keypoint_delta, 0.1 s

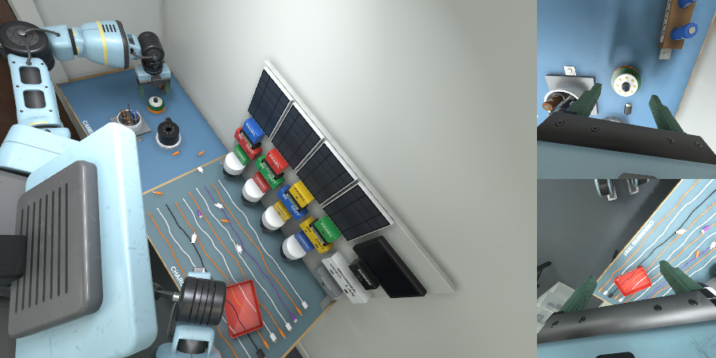R 45 690 14, 0 100 0, -2 0 100, 110. L -186 854 765, 1 100 1, 88 -1 47, 84. Base. Camera 940, 28 84 45, 95 -32 0

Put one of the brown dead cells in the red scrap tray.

R500500500 L494459494467500478535500522 B500500500
